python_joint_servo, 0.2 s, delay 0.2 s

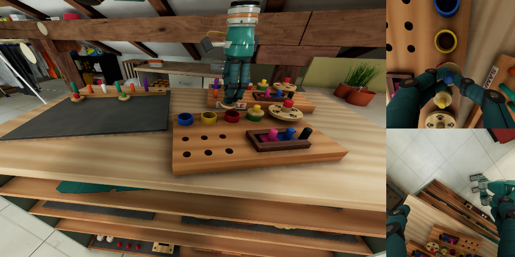R joints 94 89 -50 117 115 -106 -112, 360 -295 335, 0 0 -100, -98 21 0, 126, tips 0 -75 146, 12 74 147, -12 74 147. L joints 71 62 -56 100 -98 92 104, 479 240 101, 0 0 -100, 62 79 0, 6, tips 0 12 145, 12 -11 147, -12 -12 146. Torso joints 471. Base. Head 46 36. Camera 169 63 238, 56 58 -59, 72 -70 0
right.servo_j([1.639, 1.553, -0.876, 2.043, 2.014, -1.858, -1.954])
right.gripper.move(0.126)
right.move_thumb(0.000, -0.075, 0.146)
right.move_index(0.012, 0.074, 0.147)
right.move_middle(-0.012, 0.074, 0.147)
left.servo_j([1.240, 1.076, -0.974, 1.752, -1.714, 1.605, 1.813])
left.gripper.move(0.006)
left.move_thumb(0.000, 0.012, 0.145)
left.move_index(0.012, -0.011, 0.147)
left.move_middle(-0.012, -0.012, 0.146)
torso.move(0.471)
base.move(0.000, 0.000, 0.000)
head.move(0.800, 0.627)

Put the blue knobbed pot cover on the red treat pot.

right.servo_j([1.638, 1.553, -0.876, 2.043, 2.015, -1.857, -1.955])
left.servo_j([1.243, 1.022, -0.994, 1.720, -1.745, 1.592, 1.830])
left.gripper.move(0.000)
left.move_thumb(0.000, 0.002, 0.141)
left.move_index(0.012, -0.003, 0.143)
left.move_middle(-0.012, -0.005, 0.144)
head.move(0.798, 0.626)
